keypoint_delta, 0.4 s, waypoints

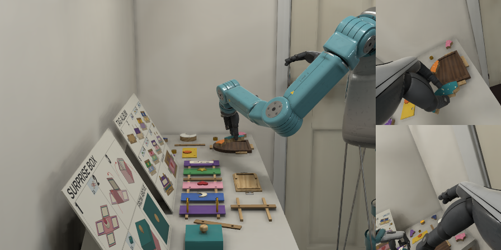R 434 235 1924, -76 35 -55, -64 -24 73, 96, tips 15 -12 123, 21 106 124, 4 106 125. L 163 465 1743, 20 98 7, 23 2 -97, 10, tips 15 -29 124, 16 -62 125, 6 -45 62. Base. Camera 552, 0 24 97, 100 2 0

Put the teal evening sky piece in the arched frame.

R500500500 L496495515493501533482501506t501487496i502511497m500500500 B500500500
